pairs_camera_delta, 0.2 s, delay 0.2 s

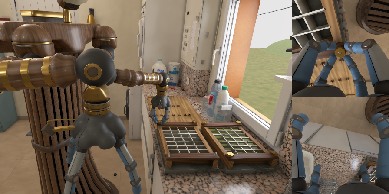R -120 200 515, -4 93 35, 45 -30 84, 195, tips 0 -110 179, 109 0 179, 0 109 179, -109 0 179. L 88 154 1259, -5 93 35, -80 18 -57, 37, tips 0 28 179, 28 0 179, 0 -28 178, -28 0 179. Base. Camera 697, 4 -93 -35

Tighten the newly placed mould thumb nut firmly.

R: position x=+0 y=+0 z=+0 rotation rx=-0.1 ry=+0.0 rz=+0.0 ring ring_x=+0 ring_y=+0 ring_z=+0 | L: position x=+0 y=-1 z=-1 rotation rx=+1.9 ry=-41.5 rz=-16.1 grip=-1 thumb thumb_x=+0 thumb_y=+0 thumb_z=+0 index index_x=+0 index_y=+0 index_z=+0 middle middle_x=+0 middle_y=+0 middle_z=+0 ring ring_x=+0 ring_y=+0 ring_z=+0 | base forward=+0 left=+0 turn_left=+0.0
